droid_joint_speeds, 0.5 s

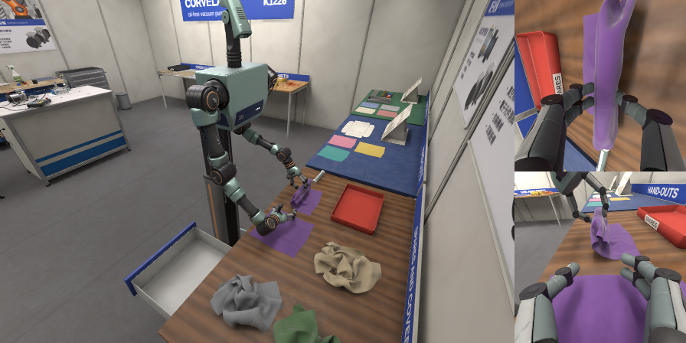R joints 4 -1 46 75 -77 -38, 350 -4 857, 1 95 -31, 100 -1 0, 59, tips 0 -39 146, 12 37 147, -12 38 147. L joints -33 -8 106 -5 -38 -4, 352 200 876, 58 0 -82, -82 0 -58, 26, tips 0 28 146, 12 -14 147, -12 -15 147. Torso joints 923. Base. Camera 721 -871 1716, -45 70 -55, 85 53 -2

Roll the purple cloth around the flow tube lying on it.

[-0.03, 0.00, 0.01, 0.00, 0.00, -0.01, 0.52, 0.000, 0.000, 0.000, 0.000, 0.000, 0.000, 0.000, 0.000, 0.000, -0.04, 0.01, -0.04, 0.01, 0.08, 0.01, 0.91, 0.000, 0.000, 0.000, 0.000, 0.000, 0.000, 0.000, 0.000, 0.000, 0.000, 0.000, 0.000, 0.000]
